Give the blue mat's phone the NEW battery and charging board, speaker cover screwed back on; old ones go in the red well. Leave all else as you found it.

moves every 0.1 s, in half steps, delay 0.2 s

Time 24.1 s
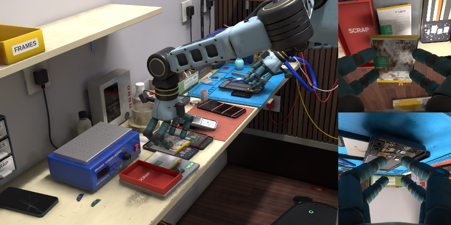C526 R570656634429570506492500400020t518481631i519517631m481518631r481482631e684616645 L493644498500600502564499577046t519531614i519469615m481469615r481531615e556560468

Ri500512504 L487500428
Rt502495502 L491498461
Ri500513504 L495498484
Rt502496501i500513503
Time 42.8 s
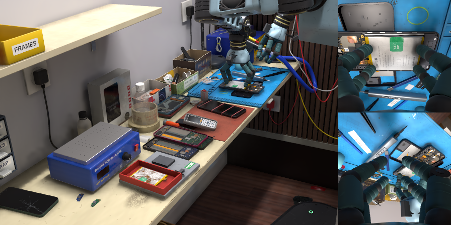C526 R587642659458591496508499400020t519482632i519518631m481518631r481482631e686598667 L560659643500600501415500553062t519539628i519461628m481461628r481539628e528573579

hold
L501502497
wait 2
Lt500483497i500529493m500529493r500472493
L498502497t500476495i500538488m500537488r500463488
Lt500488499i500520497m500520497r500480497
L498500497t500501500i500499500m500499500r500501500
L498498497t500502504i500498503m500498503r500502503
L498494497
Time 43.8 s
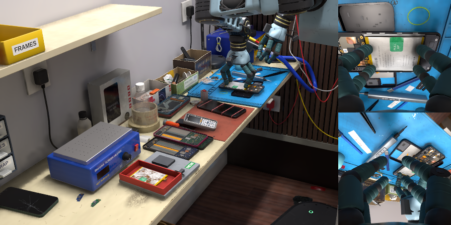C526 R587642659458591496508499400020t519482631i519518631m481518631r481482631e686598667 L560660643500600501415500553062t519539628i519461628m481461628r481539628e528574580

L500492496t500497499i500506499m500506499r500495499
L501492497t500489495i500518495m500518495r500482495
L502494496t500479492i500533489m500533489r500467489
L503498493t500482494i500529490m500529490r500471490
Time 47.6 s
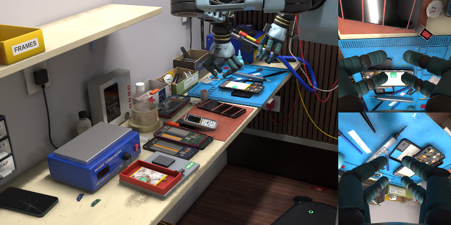C526 R586642659458591496508499400020t519482632i519518631m481518631r481482631e686597667 L540643614500600502415499553018t519517609i519483609m481483609r481517609e510561548

L451500366t500500501i500499501m500499501r500501501
L456502363t500499499i500503499m500503499r500498499
L460502361t500501501i500499502m500499502r500502502
L460500361t500499500i500502500m500502500r500498500
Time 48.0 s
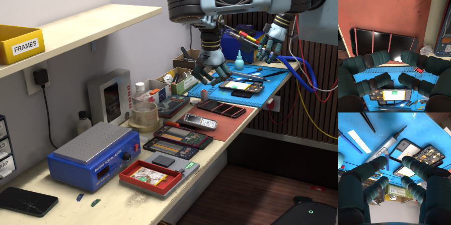C526 R586642659458591496508499400020t519482631i519518631m481518631r481482631e686597667 L529643593500600502415499553011t519515608i519487607m481487607r481513607e509559524

L460498361t500500501i500499501m500499501r500501501
L460498361t500498499i500503498m500503498r500497498
L462502361t500499501i500499501m500499501r500500501
L463508363497500502500e609516394
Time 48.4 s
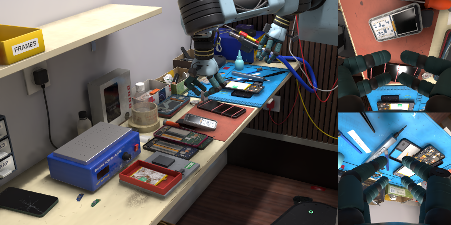C526 R586642658458591496508499400020t519482632i519518631m481518631r481482631e686597667 L522643571500600502415499553011t519515609i519488608m481488608r481513608e518560498

L468510363493502504500
L473514364491506505500
L477516362490508506500
L477520362488510507500
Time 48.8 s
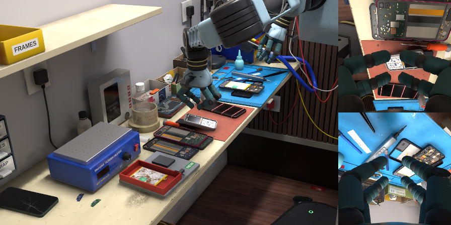C526 R586642658458591496508499400020t519482632i519518631m481518631r481482631e686597667 L516644548500600501416499553010t519514609i519487609m481487609r481513609e536562479

L473522360486510508500e585490462
L471522361486512508500e577488469
L473522364488512507500e566488478
L477522374488510507500e552486485
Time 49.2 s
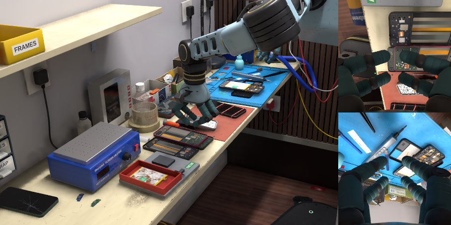C526 R586642658458591496508499400020t519482631i519518631m481518631r481482631e686597667 L511647526496600496418499558010t519514609i519487609m481487609r481513609e552561470

L482516397490508506500e542488488
L486510424491506505500e526492493
L494502455e516490495
L498500478e506494499
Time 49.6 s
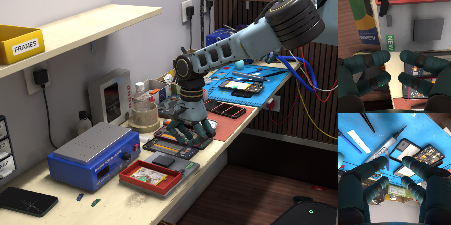C526 R586642658458591496508500400020t519482631i519518631m481518631r481482631e686597667 L507651505492599491422500563010t519514609i519487609m481487609r481513609e561559467

hold
hold
hold
hold
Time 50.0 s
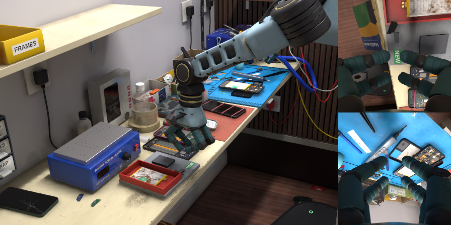C526 R586642658458591496508500400020t519482632i519518631m481518631r481482631e686597667 L506651499491599489423500564010t519514609i519487609m481487609r481513609e563558466

hold
hold
L502500503
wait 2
L503498501
hold
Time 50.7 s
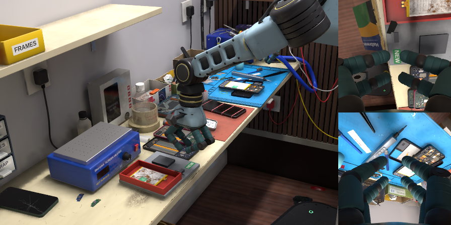C526 R586642658458591496508500400020t519482631i519518631m481518631r481482631e686597667 L506651500491599489423500564010t519514609i519487609m481487609r481513609e563558466

hold
L501498497495502503500
L497500495489504505500
L492500491477510509500
L488500488469512514500
L484498486459516518500
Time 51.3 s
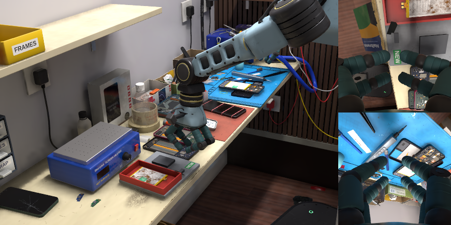C526 R586642658458591496508500400020t519482631i519518631m481518631r481482631e686597667 L506651499490599487424501565010t519514609i519487609m481487609r481513609e563558466

L483498484456518520500e454502514
L483500484454518521500e445500517
L484500482454518521500e436494525
L485504483459516518500e428490532
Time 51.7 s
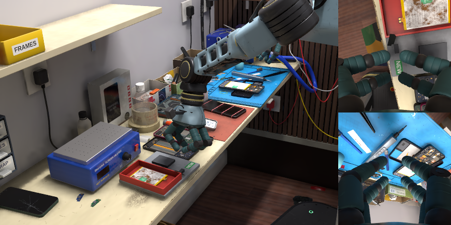C526 R586642658458591496508500400020t519482631i519518631m481518631r481482631e686597667 L503651497480593468429508570010t519514609i519487609m481487609r481513609e557557468

L487508482463514516500e427490535
L488514484471512513500e436496534
L490516483476508510500e448502529
L490518483481508507500e459506525
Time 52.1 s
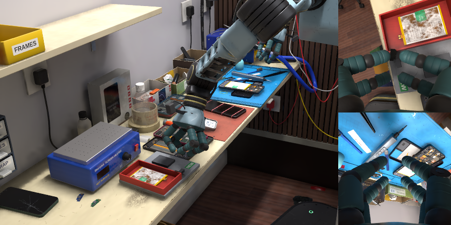C526 R586642658458591496508500400020t519482631i519518631m481518631r481482631e686597667 L500652493467580450434518573010t519514609i519487609m481487609r481513609e546556472

L491518485485506507500e464510526
L493514488489506505500e473506521
L495510489491504505500e479506515
Le489504509
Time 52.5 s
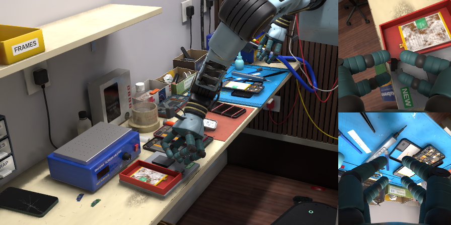C526 R586642658458591496508500400020t519482632i519518631m481518631r481482631e686597667 L497655490460571442437524574010t519514609i519487609m481487609r481513609e538557477

L500502496498500501500
hold
hold
L503498501
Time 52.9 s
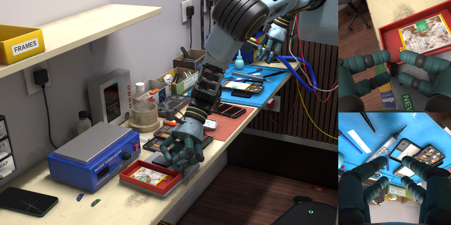C526 R586642658458591496508500400020t519482631i519518631m481518631r481482631e686597667 L497656489458568440438526574010t519514609i519487609m481487609r481513609e536557479

hold
hold
L501500497
L501502497
L500504496
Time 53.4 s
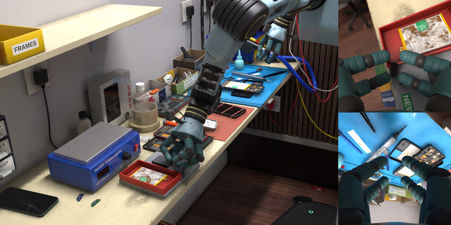C526 R586642658458591496508500400020t519482631i519518631m481518631r481482631e686597667 L497656489458568440437526574010t519514609i519487609m481487609r481513609e536557479

L500504496
L500506496
L500506496
hold
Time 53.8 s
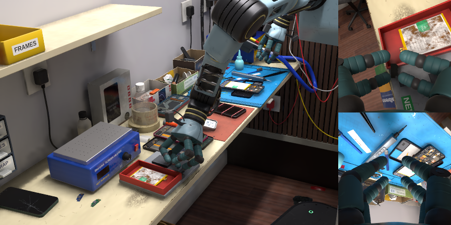C526 R586642658458591496508500400020t519482631i519518631m481518631r481482631e686597667 L496657488458568440437526574010t519514609i519487609m481487609r481513609e535557479

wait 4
L502500499
hold
L502500496e493498504
L501500495e491496505
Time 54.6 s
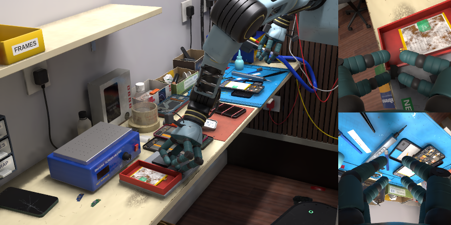C526 R586642658458591496508500400020t519482631i519518631m481518631r481482631e686597667 L496658488458569440437526574010t519514609i519487609m481487609r481513609e535558480

Re501504497 L501502495
L500502496
L501502497
L501500497
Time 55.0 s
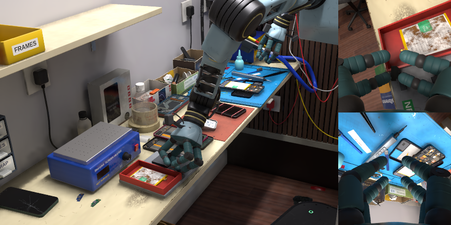C526 R586642659458591496508500400020t519482631i519518631m481518631r481482631e686597667 L496658487458568440437526574010t519514609i519487609m481487609r481513609e534557480

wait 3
L502500499
hold
hold
Lt500495499i500505500m500505500r500495500
hold
L502500499t500495500i500505500r500495500
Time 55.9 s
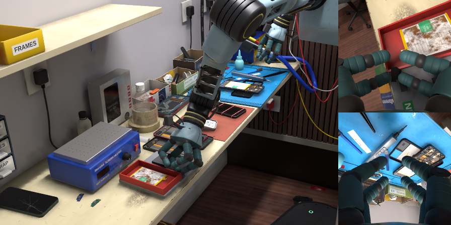C526 R586642658458591496508500400020t519482632i519518631m481518631r481482631e686597666 L496658487458569440437526574010t519513609i519487609m481487609r481513609e534557480

Lt500495500i500505500m500505500r500495500
L502500499t500495500i500505500m500500501r500500499
Lt500500499i500501498m500502498r500498498
Lt500500498i500502497m500504497r500496497
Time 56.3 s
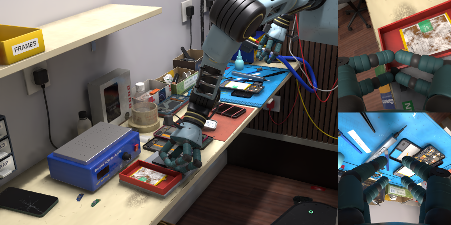C526 R586642659458591496508500400020t519482631i519518631m481518631r481482631e686597666 L496658487458569440437526574000t519507609i519493609m481491610r481509610e534558480

Lm500504497r500496497
Lt500498499i500504498m500505497r500494497
hold
hold
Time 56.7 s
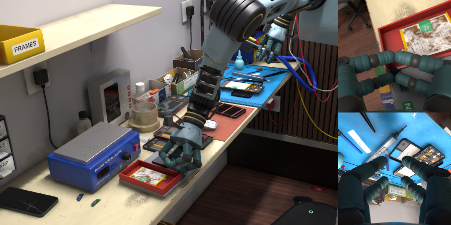C526 R586642658458591496508500400020t519482631i519518631m481518631r481482631e686597666 L496659487458569440437526574000t519507608i519494608m481493608r481508608e534558480

Lm500503499
Lt500498499
L503498501
L504496502
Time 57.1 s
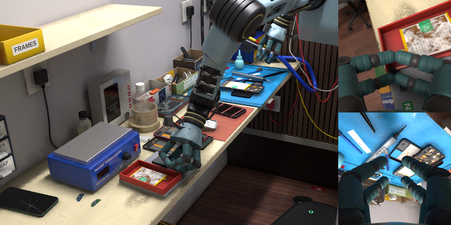C526 R586642658458591496508500400020t519482632i519518631m481518631r481482631e686597666 L496659487458569440437526574000t519507608i519494608m481493608r481507609e534558480

L505494504
L507492503
hold
hold
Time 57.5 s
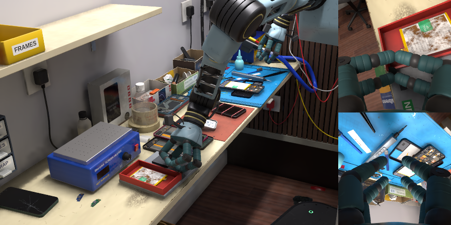C526 R586642658458591496508500400020t519482631i519518631m481518631r481482631e686597666 L496658487458569440437526574000t519506608i519494608m481493608r481507609e534557480

Lr500497498
Lt500502499i500499499m500499499r500501499
Lt500506500i500494500m500494500r500506500
Lt500507501i500492501m500493501r500507501
Lr500506501
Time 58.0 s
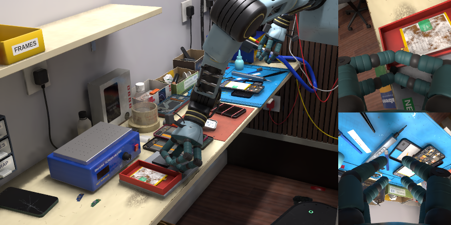C526 R586642658458591496508500400020t519482632i519518631m481518631r481482631e686597666 L496658487458569440438526574000t519507608i519494608m481493608r481506608e535557480

hold
hold
hold
hold
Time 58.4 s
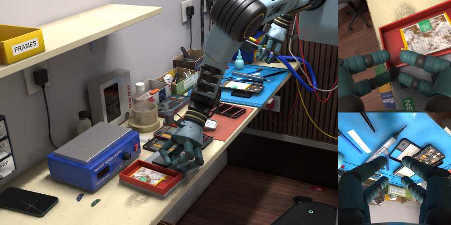C526 R586642658458591496508500400020t519482631i519518631m481518631r481482631e686597666 L496658487458569440437526574011t519514609i519486609m481487609r481514609e535557480

L504498500501498502500t500501500i500499500m500499500r500501500
L504496500502492503500
L506496499503486505500t500501500m500498500r500501500
L505496497505480509500
L504498495506476510500t500501500i500499500r500501500
L506500494507474512500
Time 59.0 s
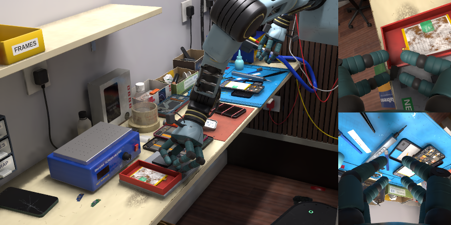C526 R586642658458591496508500400020t519482632i519518631m481518631r481482631e686597666 L497657487460568439433524571013t519515609i519485610m481485609r481515609e535557480

L506500494507476512500
L507498496505480509500
L505498497504486507500
hold
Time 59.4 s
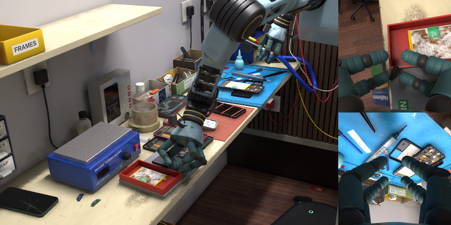C526 R586642658458591496508500400020t519482631i519518631m481518631r481482631e686597666 L497658486464568437423516562015t519516609i519485610m481485609r481515609e534558480

L503498501501496502500
hold
hold
hold
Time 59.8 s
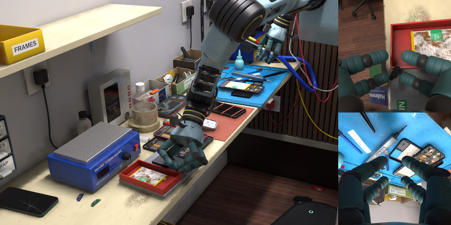C526 R586642658458591496508500400020t519482632i519518631m481518631r481482631e686597666 L498657486466569436420514558015t519516609i519484610m481485609r481515609e534558480

L502500499
hold
L502502499
L499502498
L498502497
L500504496
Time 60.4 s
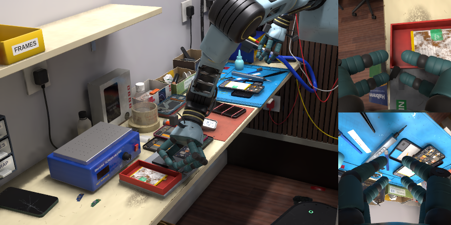C526 R586642658458591496508500400020t519482631i519518631m481518631r481482631e686597666 L498658486466569436420514558015t519516609i519484610m481485609r481515609e534558480

L500504496
hold
L501500497
hold
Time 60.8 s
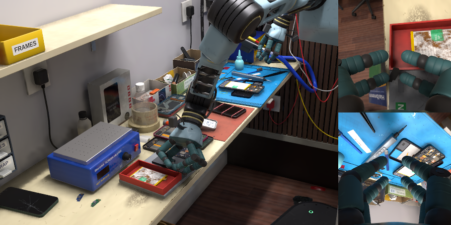C526 R586642658458591496508500400020t519482631i519518631m481518631r481482631e686597666 L497659486466569436420514558015t519516609i519484610m481485609r481515609e533558481

L502500499
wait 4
L502498499
hold
Lt500495500i500506500m500505500r500495500
hold
Lt500495500m500505500r500495500
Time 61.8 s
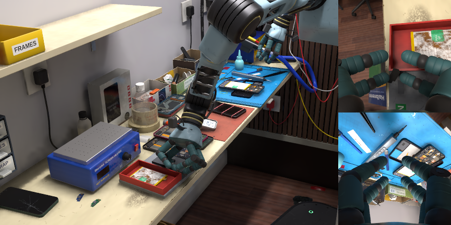C526 R586642658458591496508500400020t519482631i519518631m481518631r481482631e686597666 L497659485466569436420514558015t519516609i519485610m481485609r481515609e533558481

Lt500495500i500506500m500505500r500495500
Lt500495500i500506500m500500499r500500499
Lt500495500m500499500
Lt500500499i500501498m500503498r500497498
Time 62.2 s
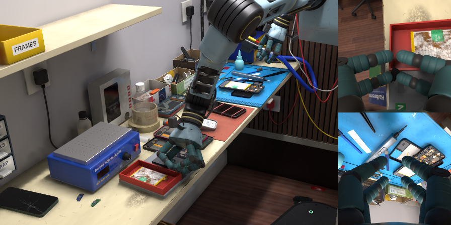C526 R586642659458591496508500400020t519482631i519518631m481518631r481482631e686597666 L497659486466569436420514558001t519509609i519492610m481489610r481510610e533558481

Lt500499497i500502496m500505497r500494497
Li500503496m500505497
L502500499t500498498m500506497r500495498
hold
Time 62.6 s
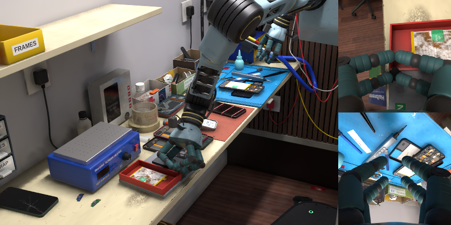C526 R586642658458591496508500400020t519482632i519518631m481518631r481482631e686597666 L497659485466569436420514558000t519507608i519494608m481490609r481509608e533558481

Lt500498500
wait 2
L502498499
Li500503498
L503494501
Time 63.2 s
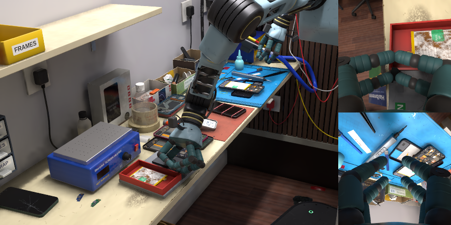C526 R586642659458591496508500400020t519482632i519518631m481518631r481482631e686597666 L497659485466569436420514558000t519506608i519494608m481490609r481509609e533558481

L503492501
L502488503
L501488506i500504498r500497499
L500486507
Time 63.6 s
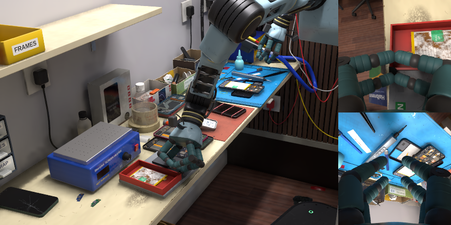C526 R586642658458591496508500400020t519482632i519518631m481518631r481482631e686597666 L497658486466569436420514558000t519506608i519494608m481493608r481507608e534558480

L497484507t500498499
L495482508
L497484507
L499488505
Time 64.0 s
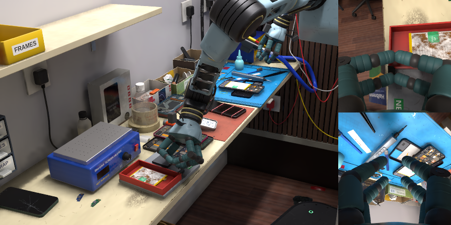C526 R586642658458591496508500400020t519482631i519518631m481518631r481482631e686597666 L497656487466569436420514558000t519506608i519494608m481493608r481506608e534557480

L500492504
hold
hold
hold
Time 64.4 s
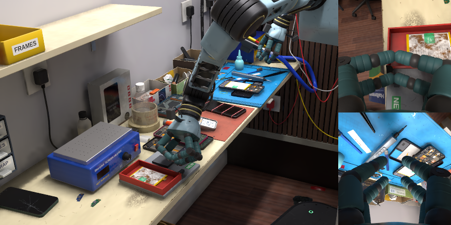C526 R586642658458591496508500400020t519482631i519518631m481518631r481482631e686597666 L496654488466569436420514558000t519506608i519494608m481493608r481506608e535557479

L503500498501500502500
L505502497504502502500t500500499i500501498m500501499r500500499
L508506498507504503500t500503500i500497500m500497501r500503500
L511506498508504505500t500506500i500493500m500494501r500507501
L512508497510506505500t500507501i500492501m500493501r500507501
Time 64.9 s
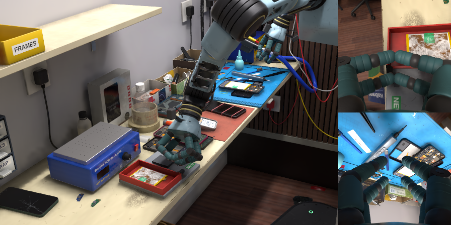C526 R586642658458591496508500400020t519482632i519518631m481518631r481482631e686597666 L496654488465569437420513558000t519507608i519494608m481493608r481507608e535557479

L513508494510506505500
L513510494510506505500
L512510493508504505500
L508508493r500501500
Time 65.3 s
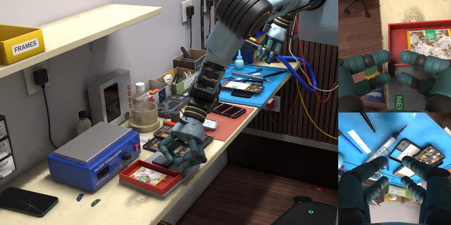C526 R586642658458591496508500400020t519482632i519518631m481518631r481482631e686597666 L498656487461571442421508561011t519514609i519486609m481487609r481513609e537556478

L504506495504502502500
L501504497
L501504497
hold
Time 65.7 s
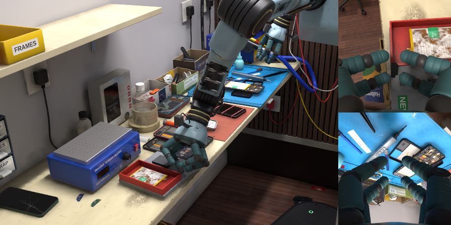C526 R586642658458591496508500400020t519482631i519518631m481518631r481482631e686597666 L499657486459572444422504563013t519514609i519485609m481486609r481514609e538555477

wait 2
L501498497
hold
L500500496
L498500497
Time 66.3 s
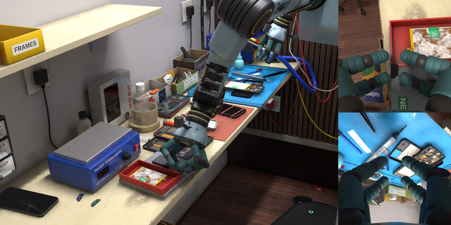C526 R586642658458591496508500400020t519482632i519518631m481518631r481482631e686597666 L498658486459572445422504563013t519514609i519485609m481486609r481515609e538555477

L497502495
L497502495
L499504494
L500504496
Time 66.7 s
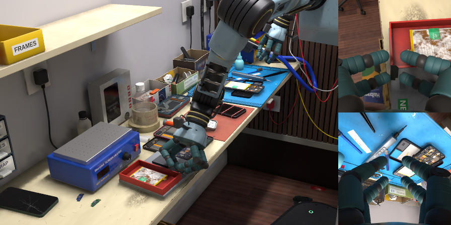C526 R586642658458591496508500400020t519482631i519518631m481518631r481482631e686597666 L498658486459572445422504563013t519514609i519485609m481486609r481515609e538555477

hold
hold
hold
hold
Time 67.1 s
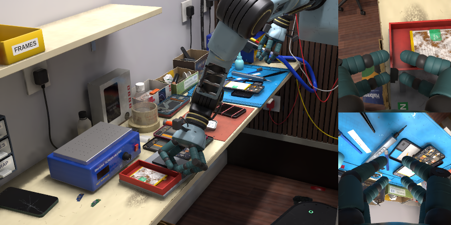C526 R586642658458591496508500400020t519482631i519518631m481518631r481482631e686597666 L497659485459572445422504563013t519514609i519485609m481486609r481515609e538555477

hold
L502500499
L501500497
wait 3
Lt500495500i500505500m500505500r500495500
hold
Lt500495500i500505500m500505500r500495500
